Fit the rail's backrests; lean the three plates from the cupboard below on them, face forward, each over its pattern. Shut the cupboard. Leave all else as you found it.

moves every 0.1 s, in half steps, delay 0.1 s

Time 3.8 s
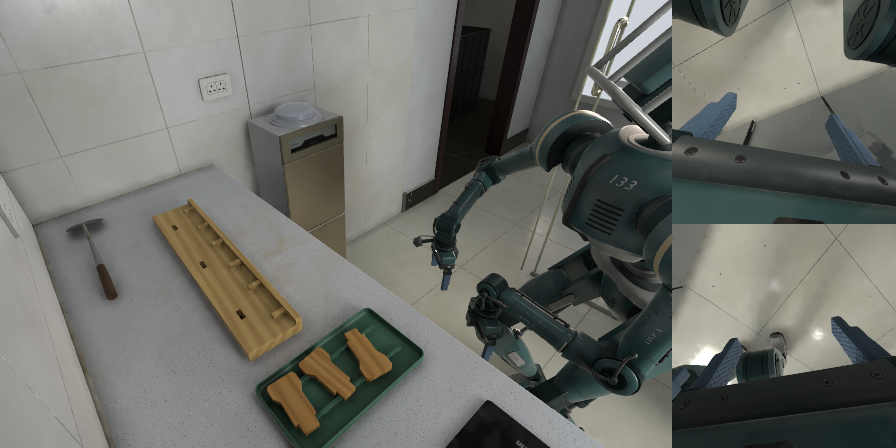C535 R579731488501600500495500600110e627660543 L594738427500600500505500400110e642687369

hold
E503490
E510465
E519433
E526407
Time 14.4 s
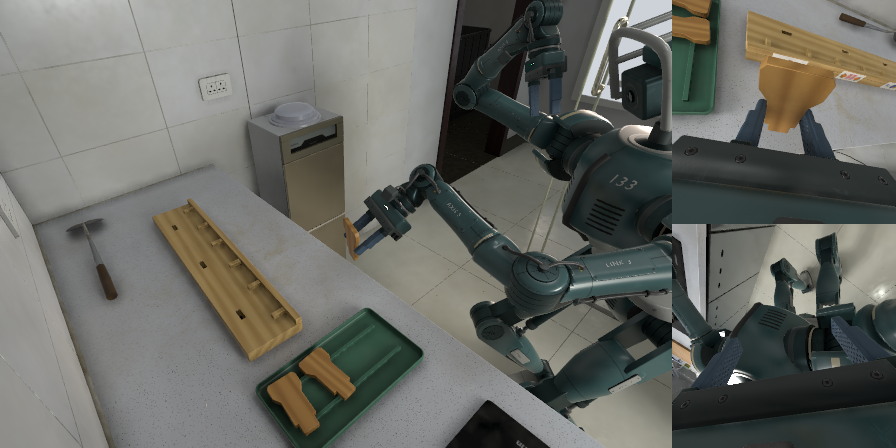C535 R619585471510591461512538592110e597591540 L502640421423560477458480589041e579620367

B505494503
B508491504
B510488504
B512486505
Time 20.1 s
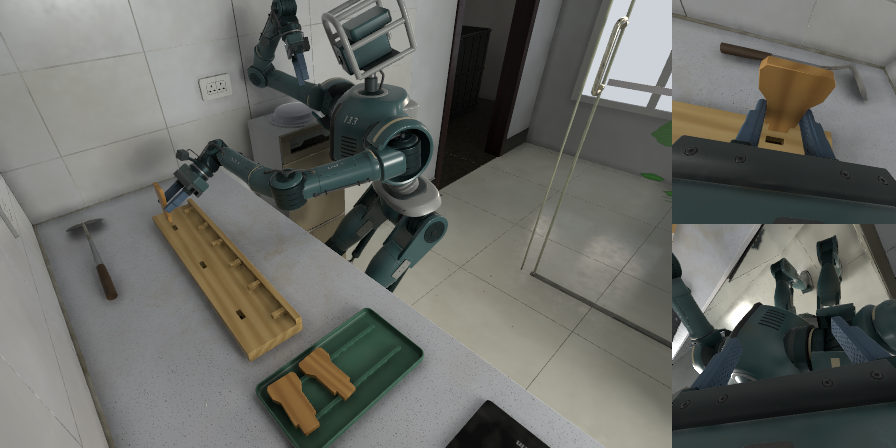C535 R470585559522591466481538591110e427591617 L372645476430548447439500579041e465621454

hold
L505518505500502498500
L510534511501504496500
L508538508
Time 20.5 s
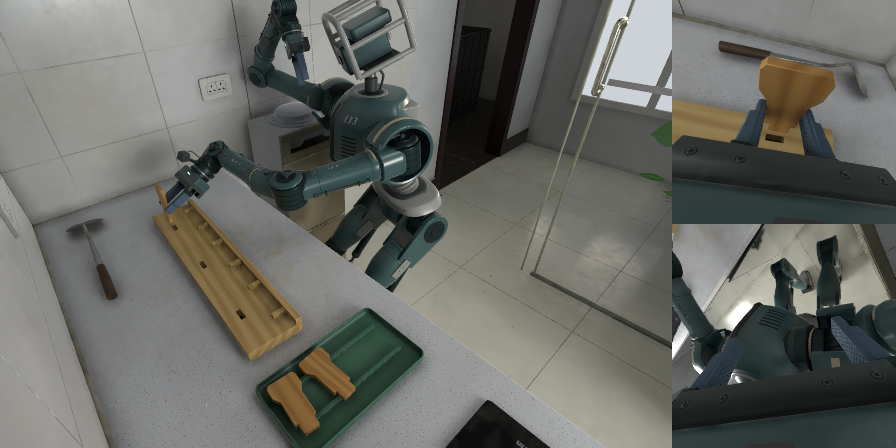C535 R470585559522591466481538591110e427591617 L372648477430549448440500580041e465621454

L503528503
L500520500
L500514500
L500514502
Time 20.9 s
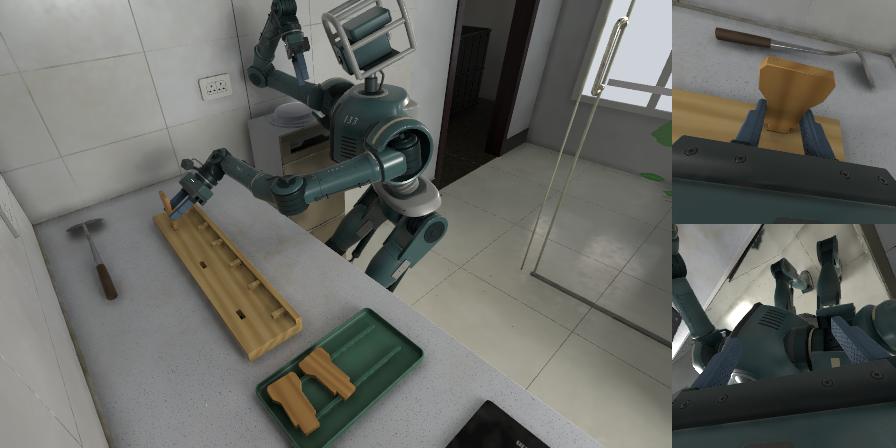C535 R470585559522591466481538591110e427591617 L373653478430549448441500581041e466624454

L500514502
L500514500
L500512500
hold
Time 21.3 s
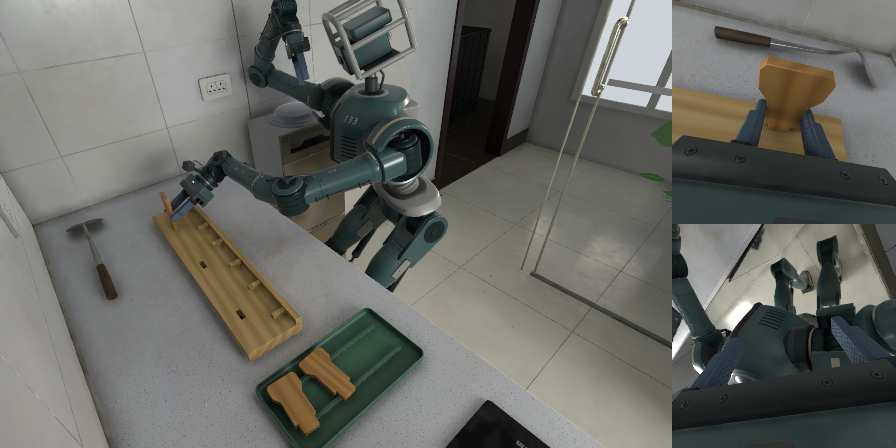C535 R471585559522591466481538591110e427591617 L373654478430548448441500581041e466625454

L500510500
L500512500
L500520500
L500530500
L500536500
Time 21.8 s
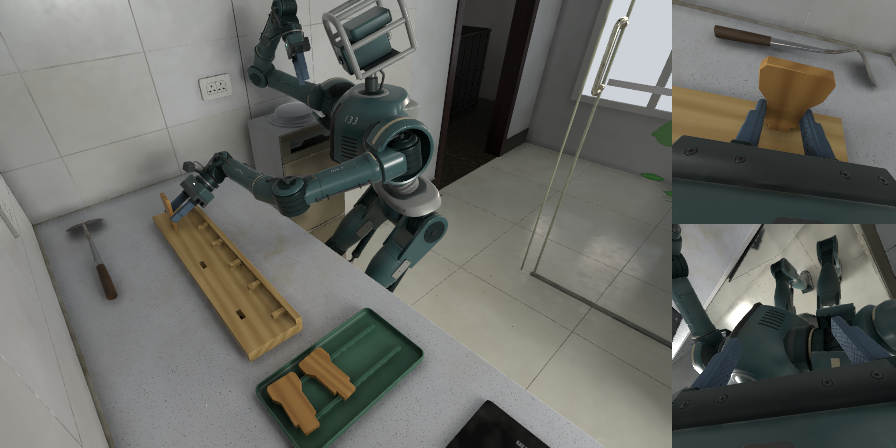C535 R471585559522591466481538591110e427591617 L373655478429548448441500581041e466626454

L500542500
L500542500
L500540500
L500538498
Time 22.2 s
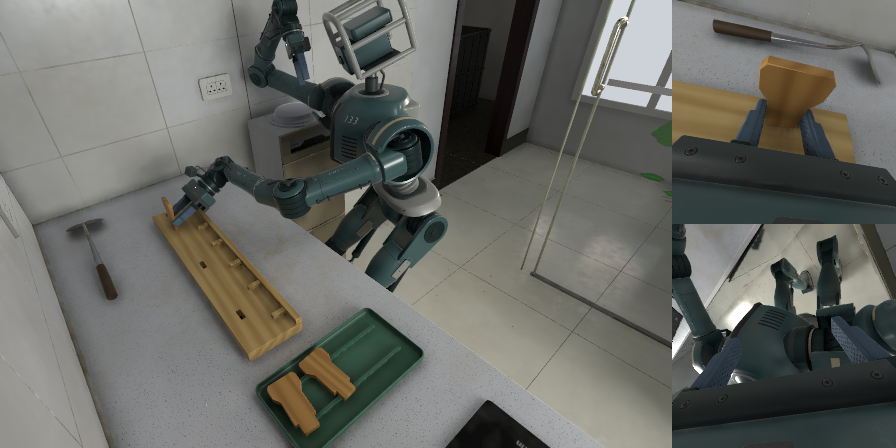C535 R471585559522591466481538591110e427591617 L373658478429546447441500581041e466628455

L500536498
L500528498
L500518498
L500510498
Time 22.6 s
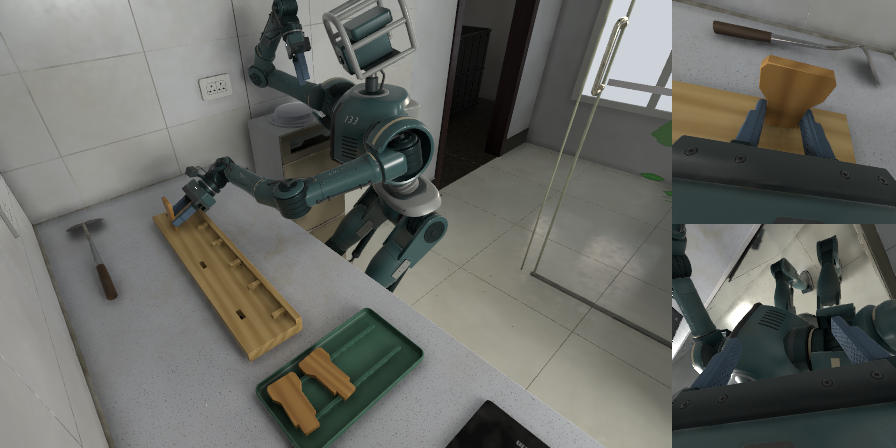C535 R471585559522591466481538591110e427591617 L373658478429546447441500581041e466628455

L500500500
hold
hold
L502498500
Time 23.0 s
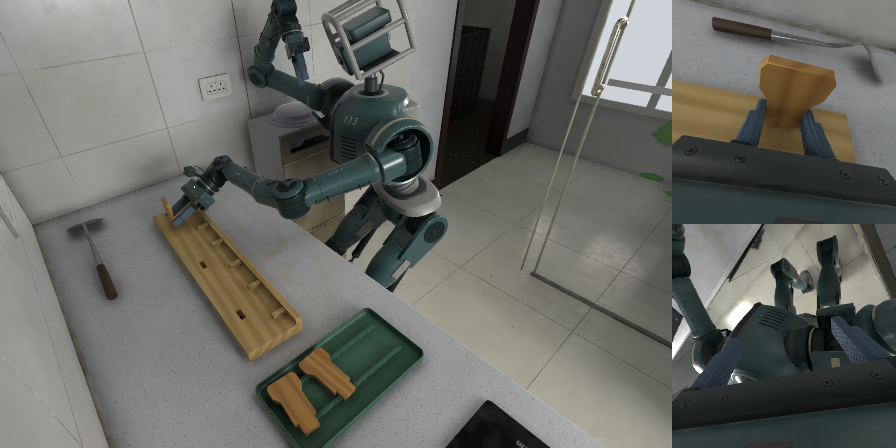C535 R470585559522591466481538591110e427591617 L373658478430549448441500581041e466627454

hold
L502498500500500498529
L500500500
hold
L500502500
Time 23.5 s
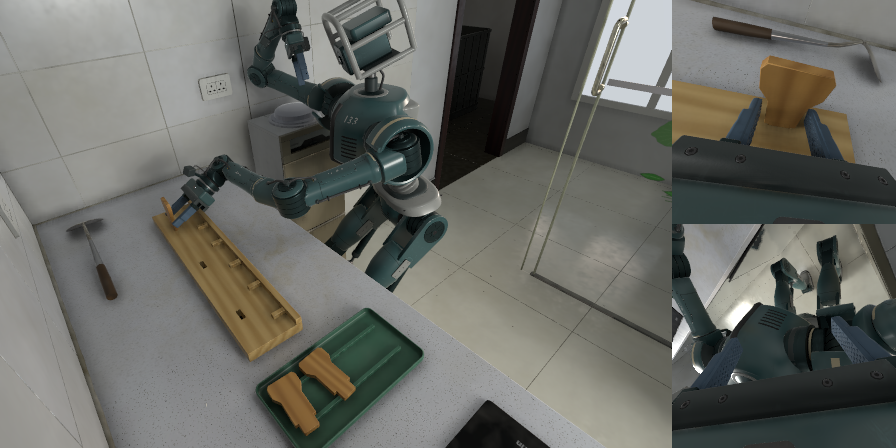C535 R470585559522591466481538591110e427591617 L373658478430549448441500581058e466627454

L503500503
L519486513
L536474519500498500482
L553470501502494499500
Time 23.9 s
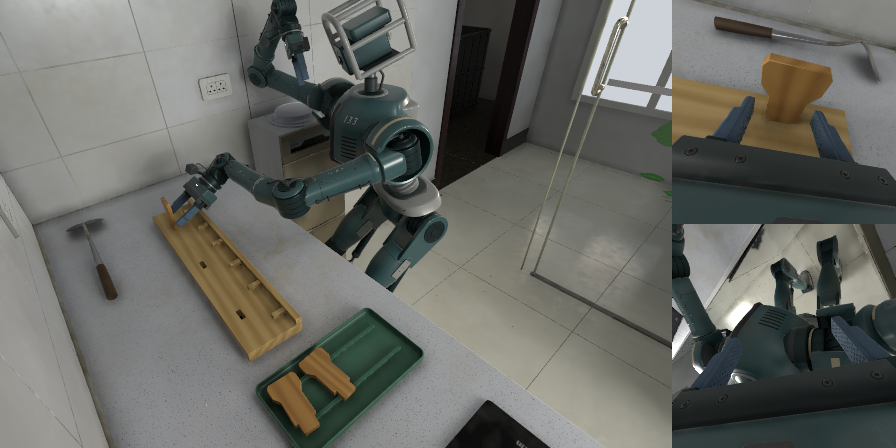C535 R470585559522591466481538591110e427591617 L376656480430550448441500581070e466627454

L565478471505486497500
L569488431507478496500
L568500402510474494500
L568504385511472497500
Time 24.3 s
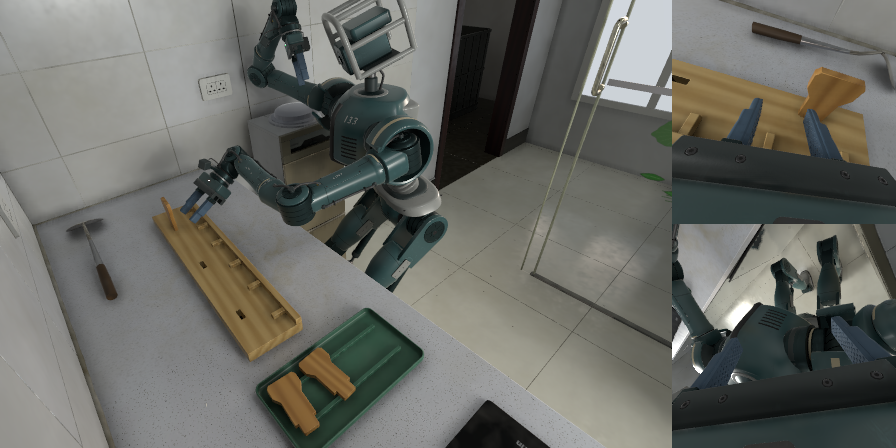C535 R470585559522591466481538591110e427591617 L389652471437553443432498573052e470626445

L569506383511472497500e553502423
L566504385509472496500
L564504384509472496500
L562508384511470499500
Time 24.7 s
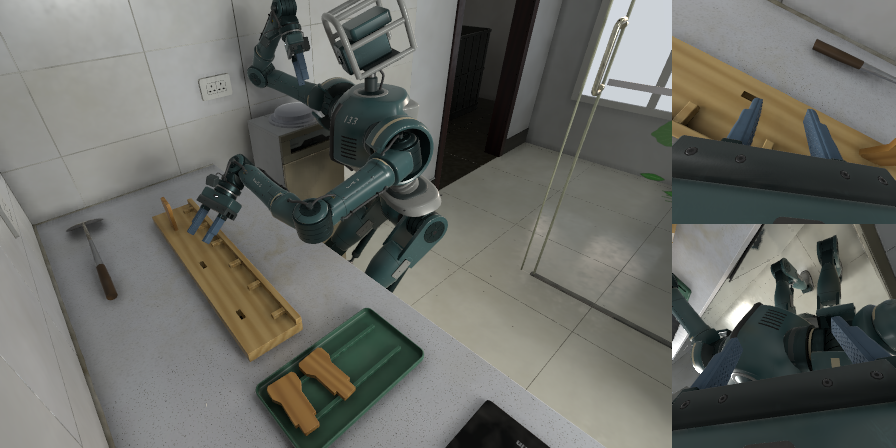C535 R470585559522591466481538591110e427591617 L404653446451559436418495558052e481627429

L560508385510472501500
L559506383510472501500
L558506387511472499500
L559508387511470499500
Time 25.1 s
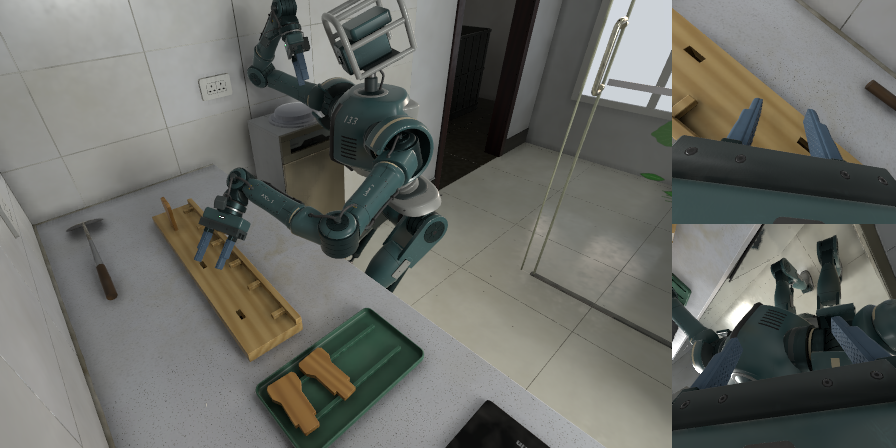C535 R470585559522591466481538591110e427591617 L417655421465565432408491539052e495628416

L560506385508470500500
L561506390507470498500
L563504390507468498500
L567502389507466498500
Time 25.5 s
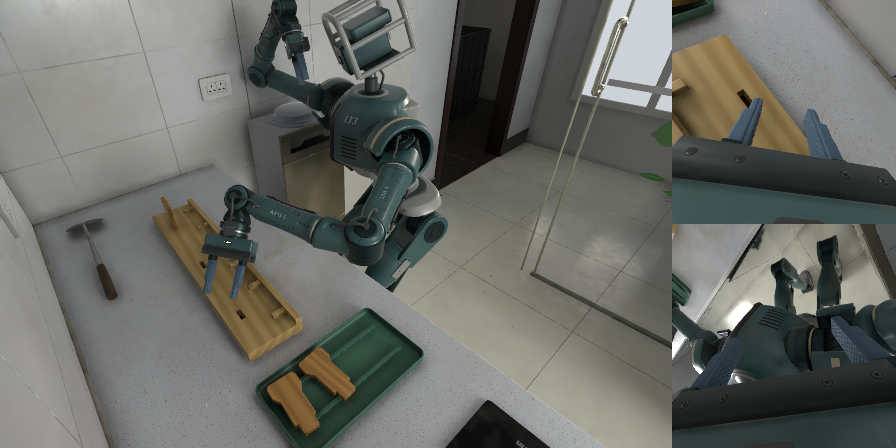C535 R470585559522591466481538591110e427591617 L430656396482570431402491516052e509627408

L573500393505464497500
L576498395503462497500e539482485
L579496400501460494500
L583492401500458494500
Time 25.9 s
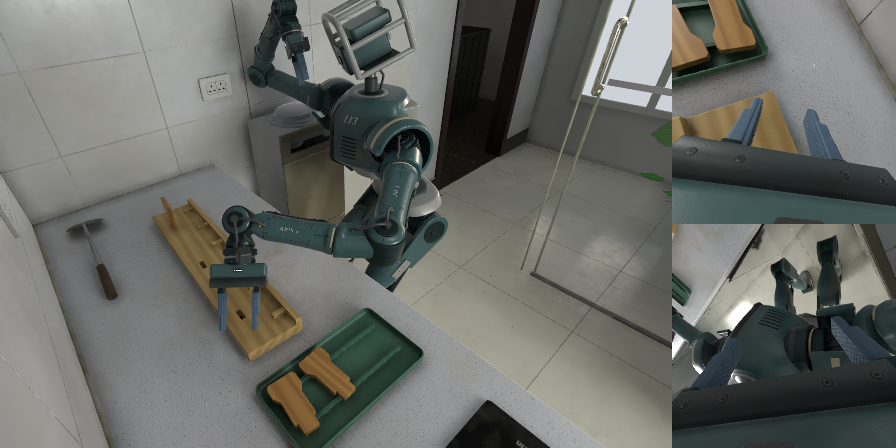C535 R470585559522591466481538591110e427591617 L446656372503572431401493488052e518624405

L586492404498458493500
L592490406494456490500
L588488415494456490500
L573490432494462492500
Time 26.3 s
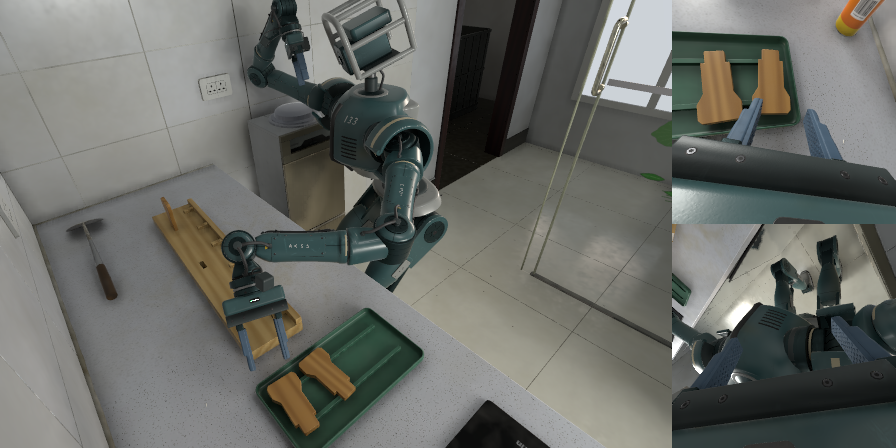C535 R470585559522591466481538591110e427591617 L465654352530570434410498457052e522622403

L554492450493474494500
L527496474497486495500
L508498492499496498500
hold
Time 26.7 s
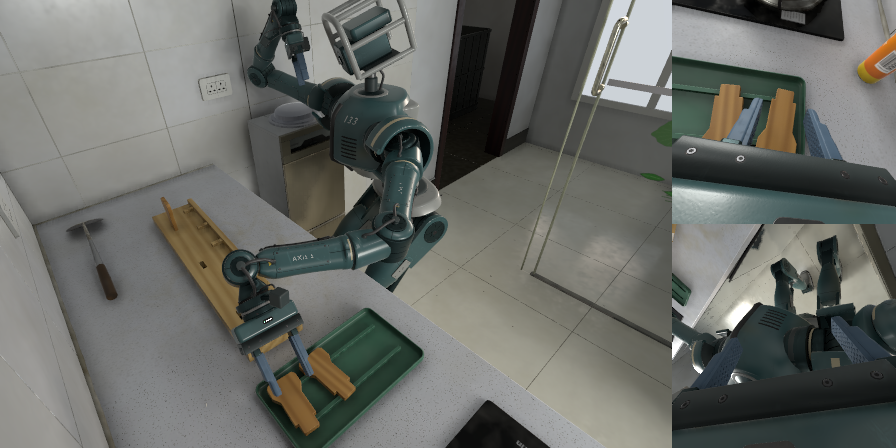C535 R470585559522591466481538591110e427591617 L475653343543566439418500442052e521621403

hold
L503518495
L505538489
L508548485
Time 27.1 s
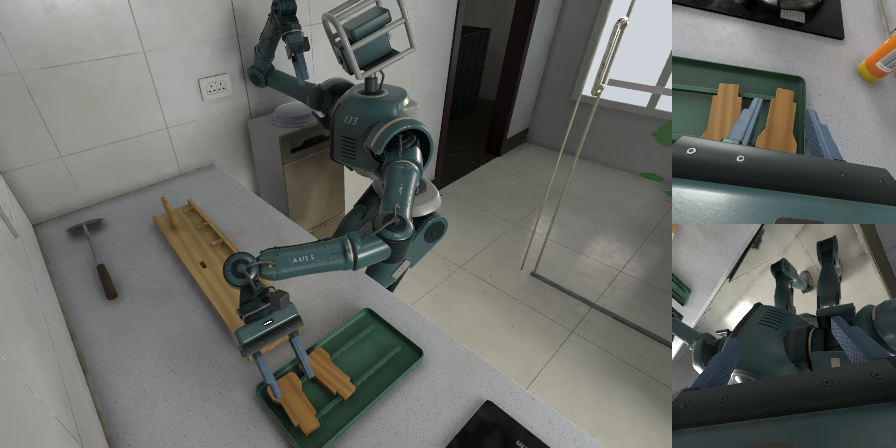C535 R470585559522591466481538591110e427591617 L475655342543566438418500443052e522621403

L505546487
L504536493
L501528496
L500522500
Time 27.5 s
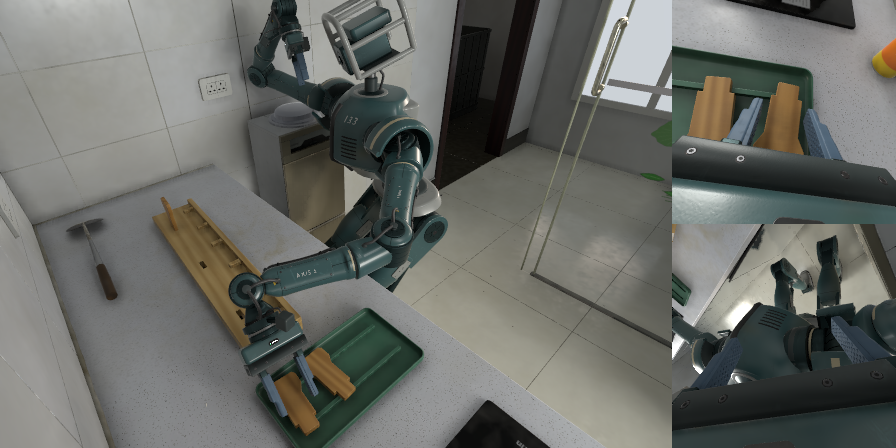C535 R470585559522591466481538591110e427591617 L476664340543566438418500443052e522625404

L500518500
L500512500
L500504500498500500494
L498500500
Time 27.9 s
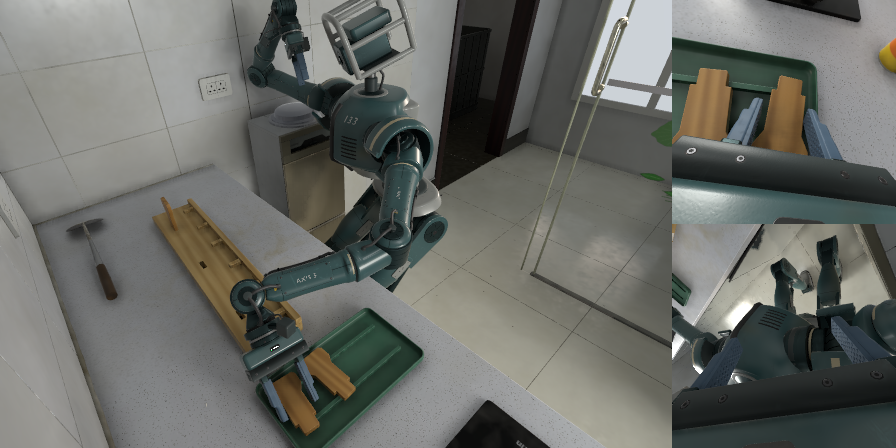C535 R470585559522591466481538591110e427591617 L476668340543566438418500443052e522626404

L497500497500500500500
hold
hold
hold
L500500500500500500460
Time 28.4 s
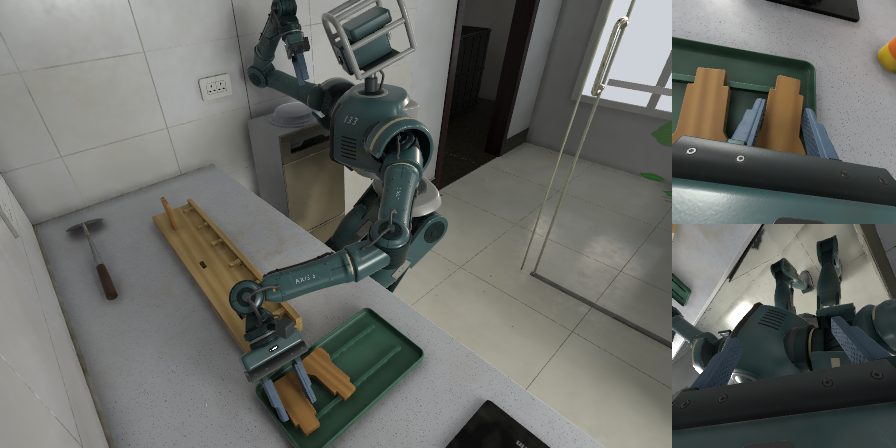C535 R470585559522591466481538591110e427591617 L476668339543566438418500443046e521626404

L500500500500500500460
L500500500500500500460
L500500500500500500490
L500500500500500500490
L500500500500500500490
L500486500
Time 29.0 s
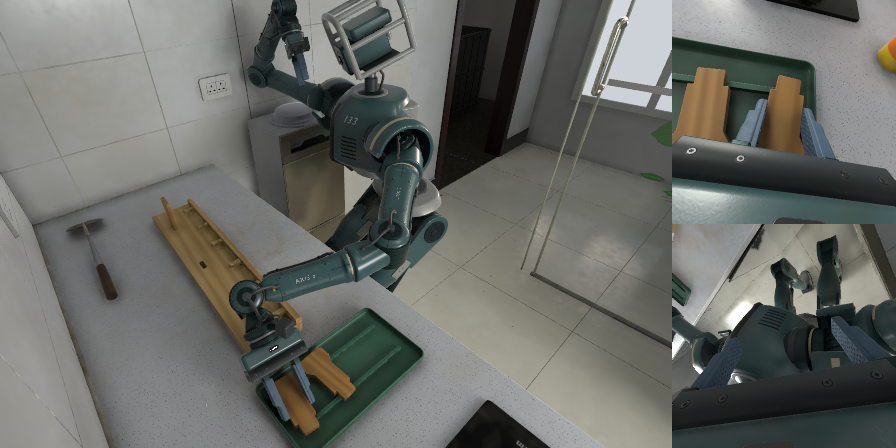C535 R470585559522591466481538591110e427591617 L476668339543566438418500443041e521626404

L500460500
L500440500
L502434500
L502452500
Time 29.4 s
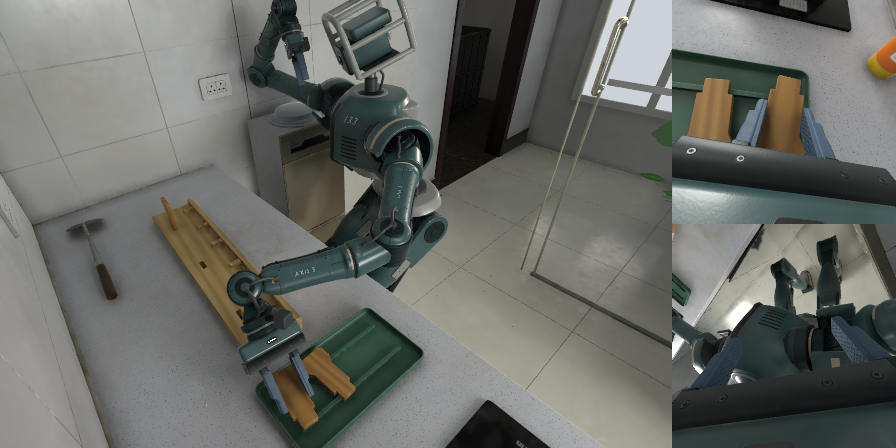C535 R470585559522591466481538591110e427591617 L476660339543566438418499443041e521624404

L500478500
hold
hold
L487500511499494514500
